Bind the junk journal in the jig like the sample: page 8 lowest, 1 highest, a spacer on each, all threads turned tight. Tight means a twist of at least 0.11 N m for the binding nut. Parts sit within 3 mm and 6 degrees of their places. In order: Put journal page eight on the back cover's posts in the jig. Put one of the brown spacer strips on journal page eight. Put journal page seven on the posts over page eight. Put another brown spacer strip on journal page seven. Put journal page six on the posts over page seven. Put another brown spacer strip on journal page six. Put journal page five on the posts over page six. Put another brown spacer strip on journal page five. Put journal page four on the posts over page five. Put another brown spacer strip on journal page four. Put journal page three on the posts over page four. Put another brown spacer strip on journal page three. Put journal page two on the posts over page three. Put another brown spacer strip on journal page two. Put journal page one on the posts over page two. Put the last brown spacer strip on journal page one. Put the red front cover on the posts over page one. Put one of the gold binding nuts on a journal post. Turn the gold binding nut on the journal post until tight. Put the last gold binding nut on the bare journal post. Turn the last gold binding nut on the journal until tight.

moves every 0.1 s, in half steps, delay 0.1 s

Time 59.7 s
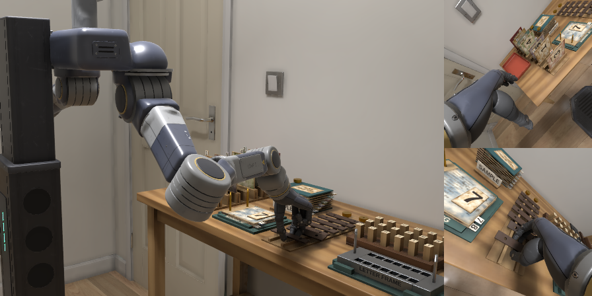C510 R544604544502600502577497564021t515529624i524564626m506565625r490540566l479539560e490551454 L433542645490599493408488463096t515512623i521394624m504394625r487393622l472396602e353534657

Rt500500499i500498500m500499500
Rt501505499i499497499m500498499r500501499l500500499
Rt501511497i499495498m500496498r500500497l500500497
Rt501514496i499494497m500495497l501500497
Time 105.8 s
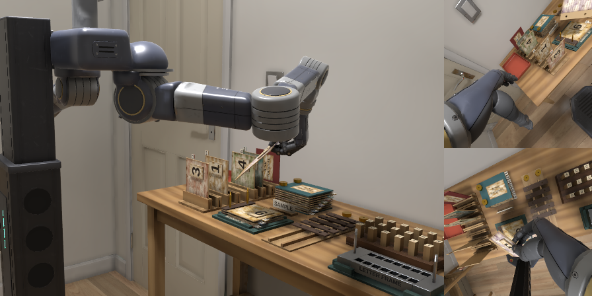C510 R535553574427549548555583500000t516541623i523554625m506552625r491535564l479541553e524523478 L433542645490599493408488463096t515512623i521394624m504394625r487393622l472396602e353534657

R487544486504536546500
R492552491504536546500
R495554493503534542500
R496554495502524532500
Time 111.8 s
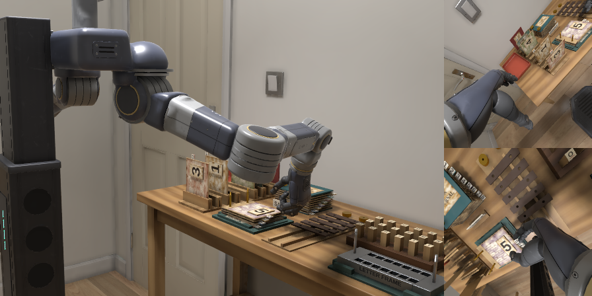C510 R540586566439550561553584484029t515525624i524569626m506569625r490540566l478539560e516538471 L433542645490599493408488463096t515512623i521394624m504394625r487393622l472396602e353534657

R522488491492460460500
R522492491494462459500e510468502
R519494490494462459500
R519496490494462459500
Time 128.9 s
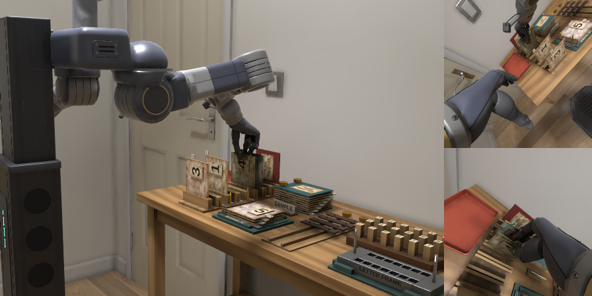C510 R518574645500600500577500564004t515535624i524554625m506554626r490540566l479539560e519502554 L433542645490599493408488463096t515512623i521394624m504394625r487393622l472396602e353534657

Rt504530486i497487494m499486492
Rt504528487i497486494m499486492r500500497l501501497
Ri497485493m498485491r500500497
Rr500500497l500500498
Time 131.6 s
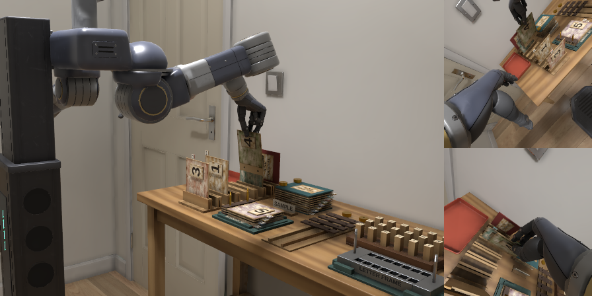C510 R524553638500600500577500564000t515540623i525552625m503552624r491535565l479541553e521492543 L433542645490599492408488463096t515512623i521394624m504394625r487393622l472396602e353534657

R574498408498512510500e523496416
R574498408496524517500e517502428
R571498405498536525500e521524431
R564500399498546531500e520534429
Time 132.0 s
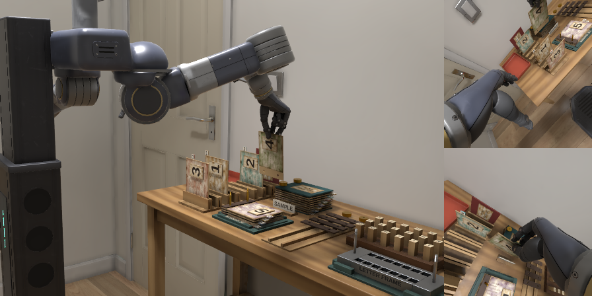C510 R540552618493600499582506556000t515540623i525552625m503552624r491535565l479541553e526490525 L433542645490599493408488463096t515512623i521394624m504394625r487393622l472396602e353534657

R551502389500550535500e517546423
R536502385503548538500
R513502401506546539500
R489500427507544538500e499532442
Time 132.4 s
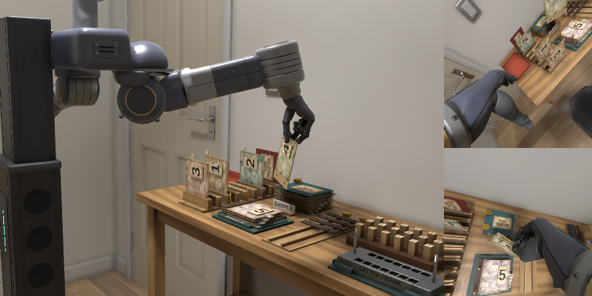C510 R551552595468594507592530524000t515540623i525552625m503552624r491535565l479541553e530499506 L433542645490599493408488463096t515512623i521394624m504394625r487393622l472396602e353534657

R472502449507544538500e499544452
R465504458510542539500
R461504460513540540500
R461504458513538542500
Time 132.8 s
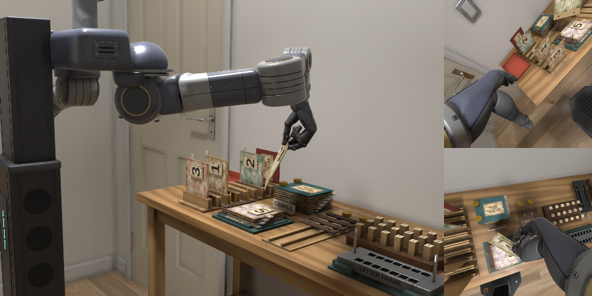C510 R546552583447580528583555497000t515540623i525552625m503552624r491535565l479541553e529507494 L433542645490599493408488463096t515512623i521394624m504394625r487393622l472396602e353534657

R461510458516536543500
R461518460517534545500
R467532468518532549500e474562448
R476546475518530549500
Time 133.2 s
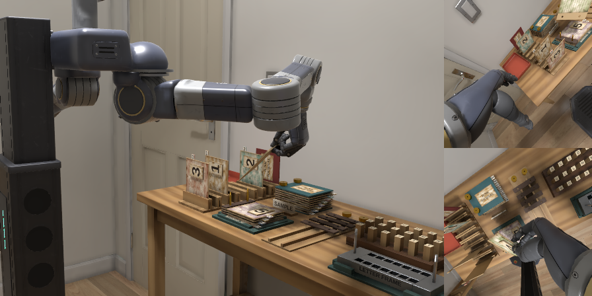C510 R536554574435552556553583484000t515540623i525552625m503552624r491535565l479541553e523521477 L433542644490599493408488463096t515512623i521394624m504394625r487393622l472396602e353534657

R487554484517526549500
R494556492517524549500
R498554496512518538500
R499552498508510525500
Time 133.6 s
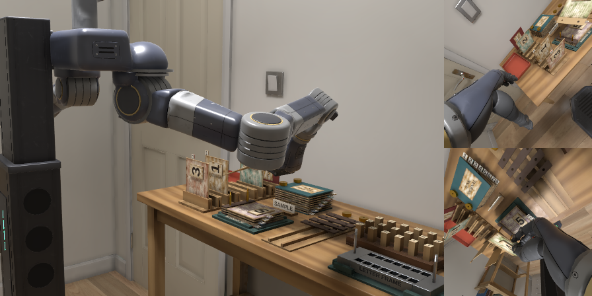C510 R533563572435522573520597488000t515540623i525552625m503552624r491535565l479541553e518535473 L433542645490599493408488463096t515512623i521394624m504394625r487393622l472396602e353534657

R497548499505504511500
R497542499e494516502
R499528498
R499516498498500501500
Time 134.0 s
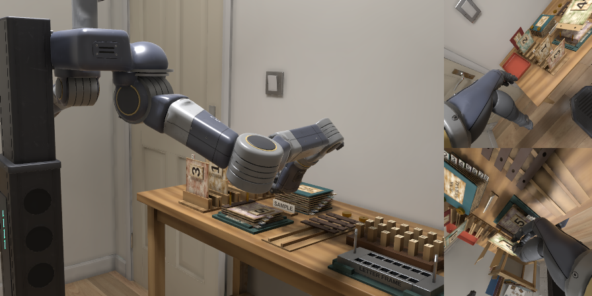C510 R533574572436511576507599492000t515540623i525552625m503552624r491535565l479541553e516543473 L433542645490599493408488463096t515512623i521394624m504394625r487393622l472396602e353534657

hold
hold
R497498499
hold
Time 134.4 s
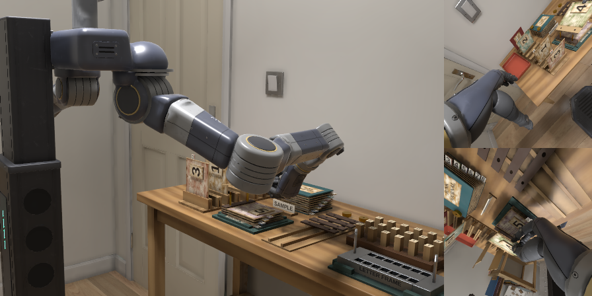C510 R533576572436512576507599491000t515540623i525552625m503552624r491535565l479541553e515544473 L433542645490599493408488463096t515512623i521394624m504394625r487393622l472396602e353534657

hold
R499502498504500498500
R499508498506502500500
R497514499507502501500
R497516499507502501500
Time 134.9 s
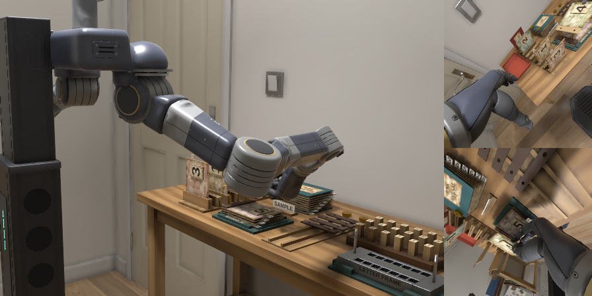C510 R534577572437509577507600494000t515540623i525552625m503552624r491535565l479541553e514545473 L433542645490599493408488463096t515512623i521394624m504394625r487393622l472396602e353534657

R497516499504502500500
R497516499504502500500
R497516499
R497514499
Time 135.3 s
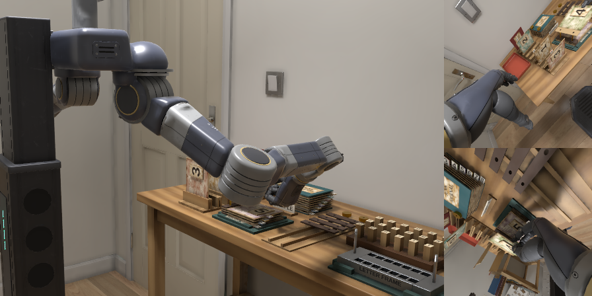C510 R533582572438506578506600498000t515540623i525552625m503552624r491535565l479541553e512550473 L433542645490599493408488463096t515512623i521394624m504394625r487393622l472396602e353534657

R499510498
R499508498
R497508499
R498508501
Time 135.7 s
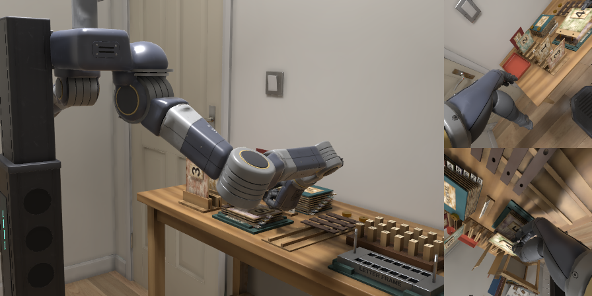C510 R533584572438506578506600498000t515540623i525552625m503552624r491535565l479541553e512551473 L433542645490599493408488463096t515512623i521394624m504394625r487393622l472396602e353534657

R500508500
R499508498
R497508499
R497510499
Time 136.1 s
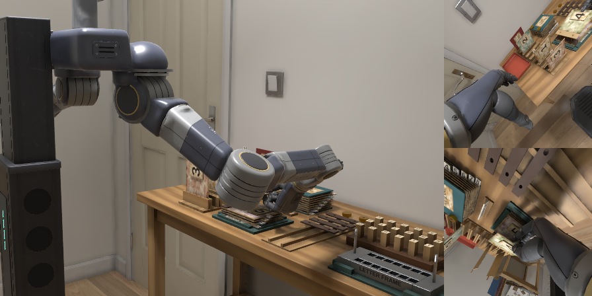C510 R533586572438506578506600498000t515540623i525552625m503552624r491535565l479541553e511551473 L433542645490599493408488463096t515512623i521394624m504394625r487393622l472396602e353534657

R497508499497500497500
R499506498496500495500
R498506501493500494500
R496506502492500492500
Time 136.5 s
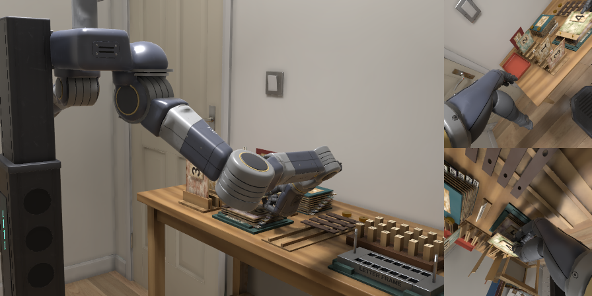C510 R533588573438509578509600495000t515540623i525552625m503552624r491535565l479541553e511552473 L433542645490599493408488463096t515512623i521394624m504394625r487393622l472396602e353534657

R497506499493500494500
R497504499494500496500
Re506490500
hold
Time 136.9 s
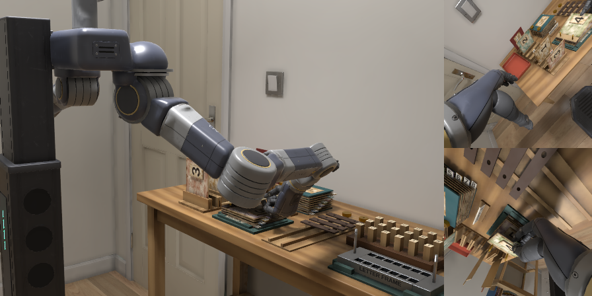C510 R533589573438515577513599490000t515540623i525552625m503552624r491535565l479541553e512550473 L433542645490599493408488463096t515512623i521394624m504394625r487393622l472396602e353534657

hold
hold
Rt501511496i498493497m501493496r500499501
Rt500501500i500499500m500499500r500500501
R499498498497500497500t500499500i500502500m500501500r500500499
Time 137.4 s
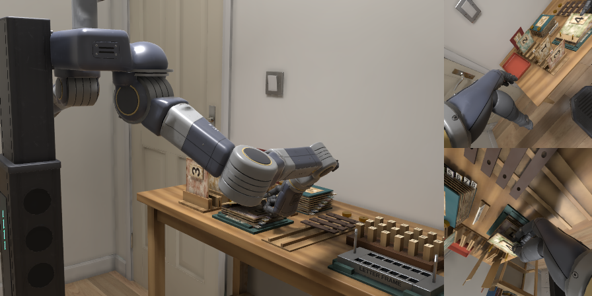C510 R533589573438515577513599490000t515539623i526552625m503552624r491535566l479541553e513549473 L433542645490599493408488463096t515512623i521394624m504394625r487393622l472396602e353534657

R499498498493500494500t500498500i500503500m499503500r500501499
R498496501490500491500t500497500i500504500m499504500
R497496499486500488500t500492500i500509500m500509500r500501500l500500502
R500496496484500487500t500489500i500512500m501512500r500502500l500498503
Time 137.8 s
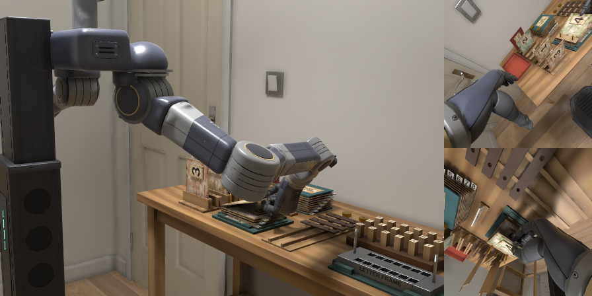C510 R533589573439523576518597484006t515536624i526557625m502556625r491535565l479541553e514547473 L433542645490599493408488463096t515512623i521394624m504394625r487393622l472396602e353534657

R505496491486500487500i499510500m502510500r500503499
R509500485489500489500i498506500m503506500l500498503
R514502481493500494500r500502500l500500502
R517500480500496496500t500499500
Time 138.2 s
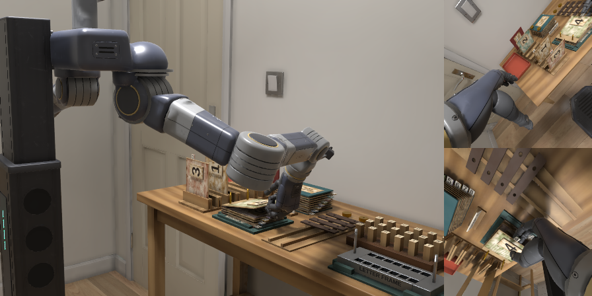C510 R535590570442536573526593474028t515526624i524569625m506568625r491539564l479538557e516542473 L433542645490599493408488463096t515512623i521394624m504394625r487393622l472396602e353534657

R519496483508488492500r499501501l501500502e498496496
R521482489518474486500e500498500
R526468494526462478500t500499501r500501501l500500502e502502504
R526468495529458470500r500501501e502504506
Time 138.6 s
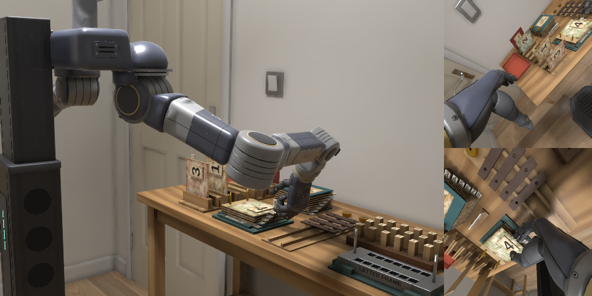C510 R539587567435534568536592488028t515525624i524569625m506568625r490539565l479538559e516541472 L433542645490599493408488463096t515512623i521394624m504394625r487393622l472396602e353534657

R527474497529460466500
R528484495527464462500
R526492494525466461500
R526496494520470459500
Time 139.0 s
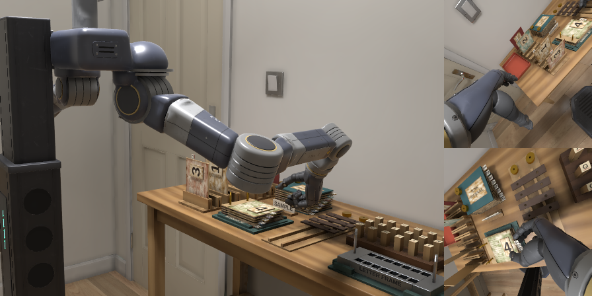C510 R546583566426542553560576524029t515525625i524569625m506568625r490540566l479539560e515544473 L433542645490599493408488463096t515512623i521394624m504394625r487393622l472396602e353534657

R526496495516474456500
R524496494514476455500e492504492
R522494495509478455500e493498490
R522494495504480453500e493498490
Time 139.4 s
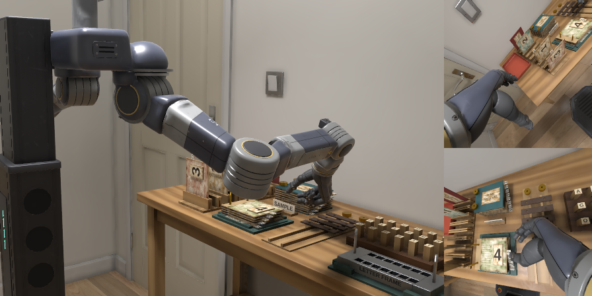C510 R553583565434561544575550544029t515525625i524569625m506568625r490540566l479539560e513545472 L433542645490599493408488463096t515512623i521394624m504394625r487393622l472396602e353534657

R522494495499482452500e493496488
R522494495495484452500e495492487
R520494496490486450500e497488488
R520494496485486450500e500482489
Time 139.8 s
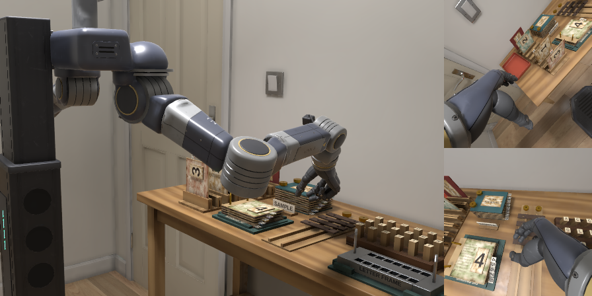C510 R559583563456583534582521553029t515525625i524569625m506568625r490540566l479539560e512544469 L433542645490599493408488463096t515512623i521394624m504394625r487393622l472396602e353534657

R520496496481486449500e506474493
R518506497475486450500
R517520499469486452500
R513542501470488460500
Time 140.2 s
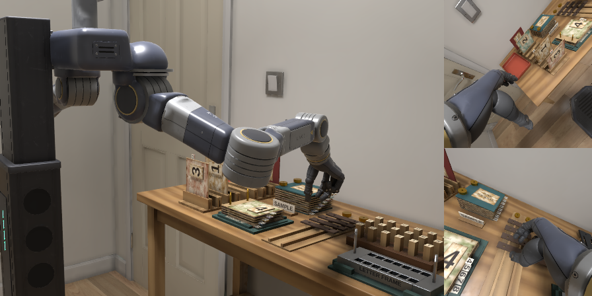C510 R564585562488598513580501560029t515525625i524569625m506568625r490540566l479539560e514538469 L433542644490599493408488463096t515512623i521394624m504394625r487393622l472396602e353534657

R511558500477490471500
R504550500487494484500e502514510
R501532497e500508506
R498514496
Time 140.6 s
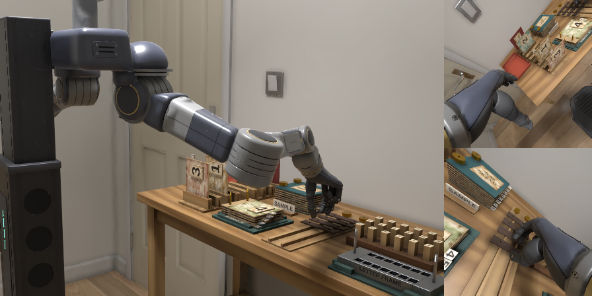C510 R567596562502600502577497564029t515525625i524569625m506568625r490540566l479539560e515541471 L433542645490599493408488463096t515512623i521394624m504394625r487393622l472396602e353534657

hold
hold
hold
R499500498
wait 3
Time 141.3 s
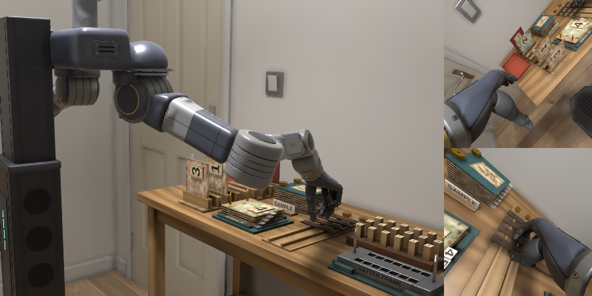C510 R567596562502600502577497564029t515525625i524569625m506568625r490540566l479539560e515541471 L433542645490599493408488463096t515512623i521394624m504394625r487393622l472396602e353534657

R497504499
R497510499
R499516498
R499520498
R497520499
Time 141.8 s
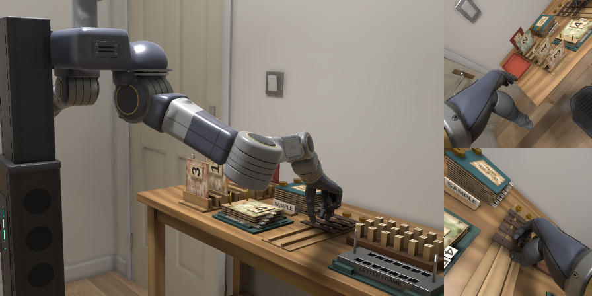C510 R567599561502600502577497564029t515525625i524569625m506568625r490540566l479539560e514543471 L433542645490599493408488463096t515512623i521394624m504394625r487393622l472396602e353534657

R499518498
R496512495
R491508495
R491504495
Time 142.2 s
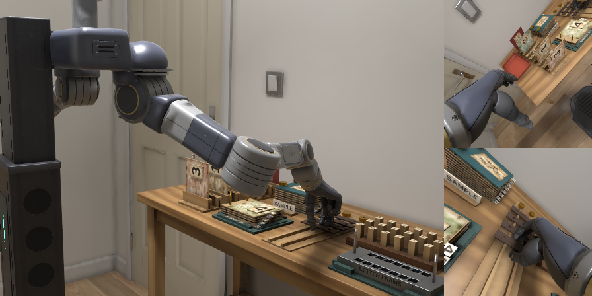C510 R566603561502600502577497564029t515525625i524569625m506568625r490540566l479539560e514545471 L433542645490599493408488463096t515512623i521394624m504394625r487393622l472396602e353534657

R493502494
hold
hold
hold
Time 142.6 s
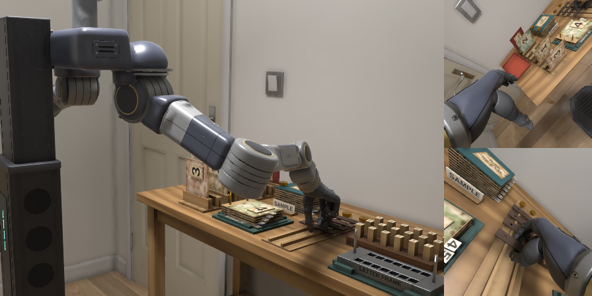C510 R565604560502600502577497564029t515525625i524569625m506568625r490540566l479539560e513545470 L433542645490599493408488463096t515512623i521394624m504394625r487393622l472396602e353534657

hold
hold
R497500499
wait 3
Rt500506500i500496500m500496500
hold
Rt500506500i500496500m500496500
Rt500505500i500495500m500496500
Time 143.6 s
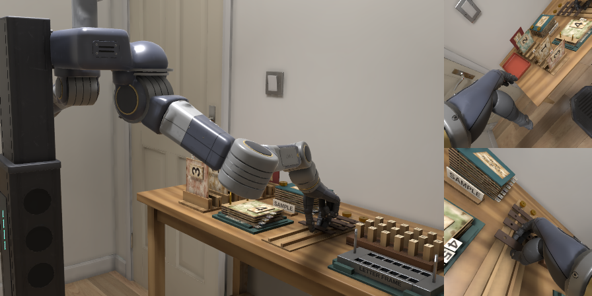C510 R565604560502600502577497564021t515529625i524566625m506565625r490540566l479539560e512545470 L433542645490599493408488463096t515512623i521394624m504394625r487393622l472396602e353534657

Rt500500499m500498500
Rt500505498i499499499
Rt501511497i499498499m500497499r500500497l500501498
Rt502515496i499496499m500496498l501500497
